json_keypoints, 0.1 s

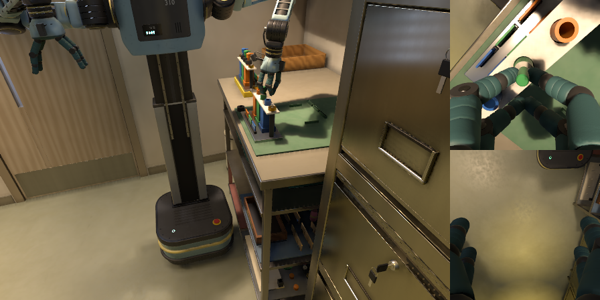R 303 -329 1209, 0 0 -100, 0 100 0, 112, tips 19 -66 131, 19 66 131, -19 66 131, -19 -66 131. L 268 358 1025, -7 -10 -99, -65 76 -3, 6, tips 18 9 130, 19 -13 131, -19 -5 130, -19 5 130. Base. Camera 1253 -18 1402, -84 16 -52, 22 97 -6
{"right": {"points": [303.2, -328.6, 1329.2, 302.9, -394.5, 1209.3, 302.9, -262.8, 1209.2], "thumb": [18.6, -65.8, 131.2], "index": [18.6, 65.7, 131.2], "middle": [-18.6, 65.7, 131.2], "ring": [-18.6, -65.7, 131.2]}, "left": {"points": [276.3, 370.4, 1143.7, 259.5, 368.1, 1024.2, 276.3, 348.7, 1025.0], "thumb": [18.5, 8.9, 130.4], "index": [18.6, -12.9, 130.8], "middle": [-18.6, -5.2, 130.2], "ring": [-18.6, 5.3, 129.8]}, "base": [0.0, 0.0, 0.000]}

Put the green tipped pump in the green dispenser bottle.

{"left": {"points": [276.0, 370.8, 1143.2, 259.7, 368.1, 1023.7, 275.7, 349.5, 1024.5], "thumb": [18.5, 10.5, 130.4], "index": [18.6, -13.9, 131.3], "middle": [-18.6, -6.7, 130.3], "ring": [-18.6, 6.3, 130.3]}, "base": [0.2, -0.1, 0.000]}
